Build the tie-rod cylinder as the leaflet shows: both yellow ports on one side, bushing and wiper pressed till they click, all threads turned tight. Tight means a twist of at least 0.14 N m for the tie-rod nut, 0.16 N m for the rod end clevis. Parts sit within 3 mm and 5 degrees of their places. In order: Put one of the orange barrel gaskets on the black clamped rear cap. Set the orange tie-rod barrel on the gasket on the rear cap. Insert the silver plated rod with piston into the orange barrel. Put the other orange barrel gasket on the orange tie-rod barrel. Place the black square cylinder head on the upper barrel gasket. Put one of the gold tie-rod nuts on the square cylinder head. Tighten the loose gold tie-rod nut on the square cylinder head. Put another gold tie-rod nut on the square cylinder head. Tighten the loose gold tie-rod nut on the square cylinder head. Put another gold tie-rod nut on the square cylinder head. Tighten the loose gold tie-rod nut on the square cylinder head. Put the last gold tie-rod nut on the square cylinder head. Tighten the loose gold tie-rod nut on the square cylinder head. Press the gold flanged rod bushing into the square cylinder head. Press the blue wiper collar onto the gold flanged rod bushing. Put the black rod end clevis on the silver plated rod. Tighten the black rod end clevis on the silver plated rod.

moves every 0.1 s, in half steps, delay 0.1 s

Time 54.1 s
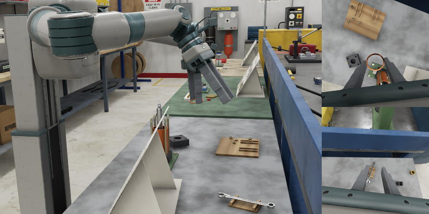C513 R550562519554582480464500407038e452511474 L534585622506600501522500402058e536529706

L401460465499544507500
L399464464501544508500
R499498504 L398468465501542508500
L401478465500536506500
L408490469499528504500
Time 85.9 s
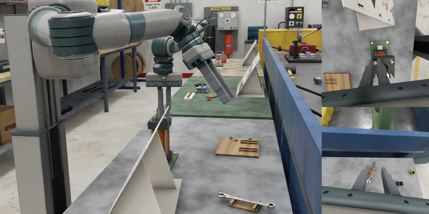C513 R550562519554582480464500407038e453511474 L505598601500600500403500522012e538519677

L496498502500628500500
L496498502500628500500
L496498502500628500500
L496498502500630500500
L496498502500630500500
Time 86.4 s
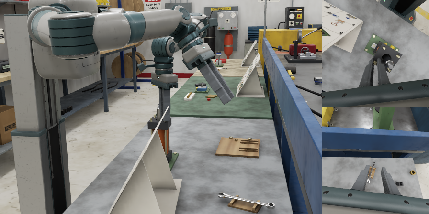C513 R550562519554582480464500407038e453511474 L505598601500600500466500594012e539514677

L496498502500630500500e500482494
L496498502500628500500
L496498502500628500500
L496498502500628500500
L495498503500628500500
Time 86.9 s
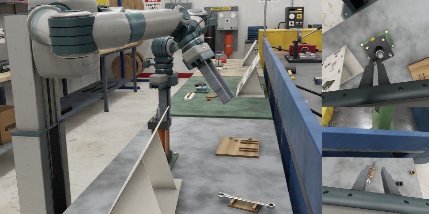C513 R550562519554582480464500407038e453511474 L505598601500600499561500579012e539510676

L495498503500628500500
L495498503500630500500
Re504500501 L495498503500630500500e499480492
L497498503501622498500
L497498503501584498500
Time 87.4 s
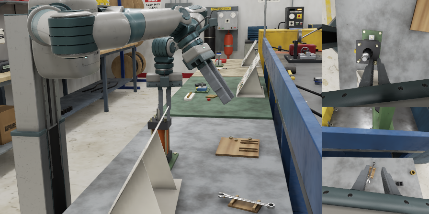C513 R550562519554582480464500407038e453511474 L505598600500600499600500492012e539506675

L497498503500542500500
hold
hold
hold
L497498503500500500510
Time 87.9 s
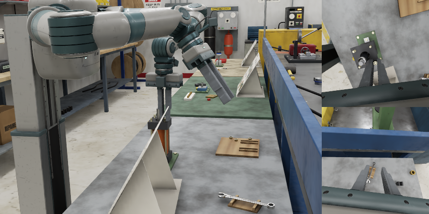C513 R550562519554582480464500407038e453510474 L505598600500600500594500465012e538505674

L497498503500500500506
L497498503500492500500
L497498503500454500500
L499498502500412500500
L499498502500384500500
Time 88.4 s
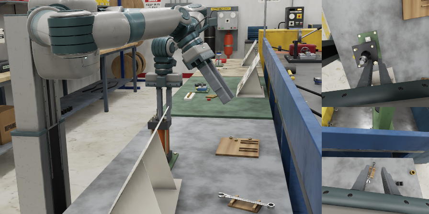C513 R550562519554582480464500407038e453511474 L504598601500600500598500480018e538505674

L499498502500374500500
L497500503500372500500
L497500503500370500500e500514503
L497498503500370500500
L499498502500370500500
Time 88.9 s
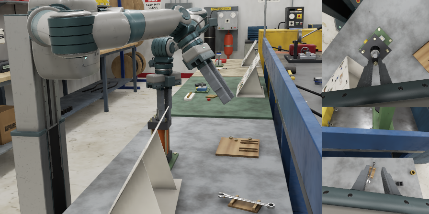C513 R550562519554582480464500407038e453511474 L505598601500600500571500570018e539509675

L499498502500370500500
L497498503500370500500
L499498504500370500500
L497498503500372500500
L499500502500372500500e499518502
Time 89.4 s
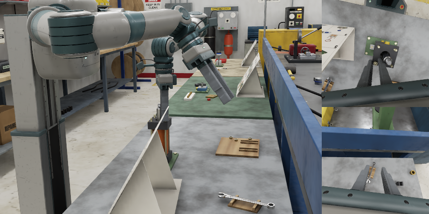C513 R550562519554582480464500407038e453511474 L504598601500600500479500598018e539513676

Re502510501 L499498502500370500500
L499498502500370500500
L497498503500370500500
L499500504498370499500
L500500503498370499500
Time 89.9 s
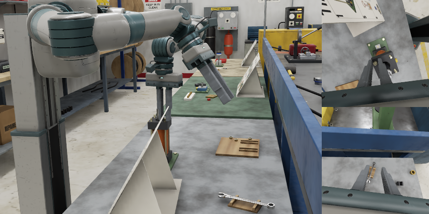C513 R550562519554582480464500407038e453512474 L504598601499600500406499534018e538517677

L499498502500372500500
L496498502500372500500e499524502
L497498503500370500500
L499498502500370500500
L499498502500370500500
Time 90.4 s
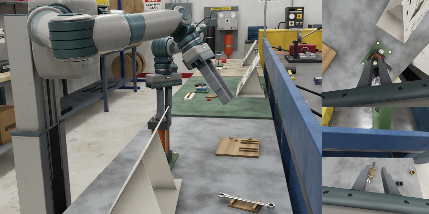C513 R550562519554582480464500407038e453512474 L505598601500600500421500439018e538523678

L497500503500370500500
L497500503500370500500e496524502
Re504492501 L499498502500378500500
L499498502500416500500
hold
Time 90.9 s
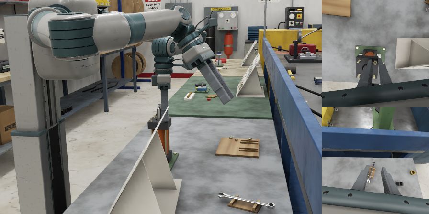C513 R550562519554582480464500407038e453512474 L505598601500600499506499400018e537529679

L499496502500488500500
L497498503500498500482
hold
hold
hold
L497500503500508500500
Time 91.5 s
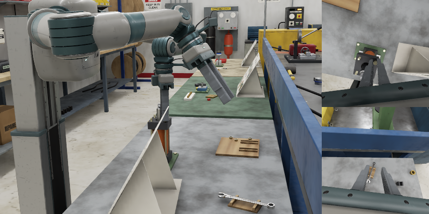C513 R550562519554582480464500407038e453511474 L505598601500600500517500401012e537530679

L497500503500544500500
L497500503500586500500e501476498
Re502506501 L499500502500616500500
L499500502500626500500
L499500502498630499500
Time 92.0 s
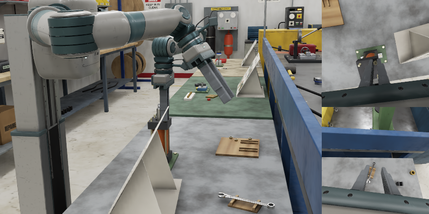C513 R550562519554582480464500407038e453511474 L505598601500600500465500407012e537526679

L499500502498630499500
L497500500498630499500
L497500500500628500500
L497500500500628500500
L497500500500630500500
